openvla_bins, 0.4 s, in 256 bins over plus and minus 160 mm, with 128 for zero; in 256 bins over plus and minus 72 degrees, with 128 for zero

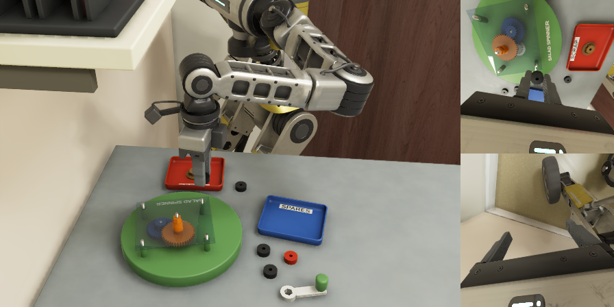R -93 -11 1873, 0 82 58, 45 52 -73, 110. L -53 40 922, 0 81 58, 25 -56 79, 24. Base. Camera 1532, 0 -82 -58

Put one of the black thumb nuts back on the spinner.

128 128 128 128 128 128 255 127 129 128 128 127 127 1 128 128 128
